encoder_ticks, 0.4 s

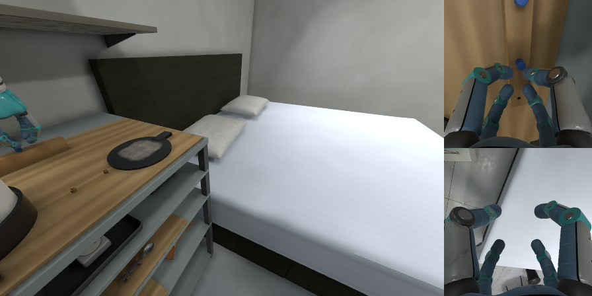R joints 95 74 -58 110 105 -101 106, 423 -269 386, 21 1 -98, 69 -71 14, 56, tips 0 -35 123, 35 0 123, 0 35 123, -34 0 123. L joints 79 71 -102 76 -88 60 130, 523 517 80, 10 19 -98, -32 94 15, 21, tips 0 17 123, 17 0 123, 0 -17 123, -17 0 123. Torso joints 517. Base. Head 0 32. Camera 166 0 273, 85 0 -52, 0 -100 0
3132,2887,1388,3304,3246,898,3254,56,0,-35,123,35,0,123,0,35,123,-34,0,123,2947,2860,891,2908,1052,2734,3527,21,0,17,123,17,0,123,0,-17,123,-17,0,123,517,0,0,2048,2048,2407

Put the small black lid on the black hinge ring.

3132,2887,1388,3303,3246,897,3253,56,0,-35,123,35,0,123,0,35,123,-35,0,123,2925,2865,881,2903,1052,2704,3516,21,0,17,123,17,0,124,0,-17,124,-18,0,124,517,0,0,2048,2048,2407
